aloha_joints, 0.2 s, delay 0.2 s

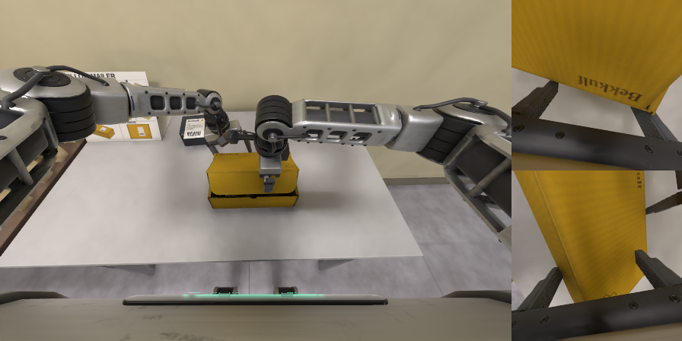R joints 73 22 -88 109 -118 90 -6, 402 -31 143, 20 0 -98, 98 2 20, 110. L joints 84 17 -114 61 -69 56 -142, 532 79 63, -3 -24 -97, -3 97 -24, 110. Torso joints 457. Base. Head 0 54. Camera 112 0 540, 58 0 -81, 0 -100 0
[1.458, 0.305, -1.996, 1.072, -1.200, 0.984, -2.473, 1.00, 1.272, 0.391, -1.530, 1.900, -2.061, 1.573, -0.097, 1.00, 0.457, 0.000, 0.000, 0.000, -0.002, 0.948]

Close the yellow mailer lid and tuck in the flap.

[1.458, 0.305, -1.996, 1.070, -1.200, 0.984, -2.474, 1.00, 1.241, 0.368, -1.529, 1.759, -2.000, 1.529, -0.206, 1.00, 0.456, 0.000, 0.000, 0.000, -0.002, 0.948]
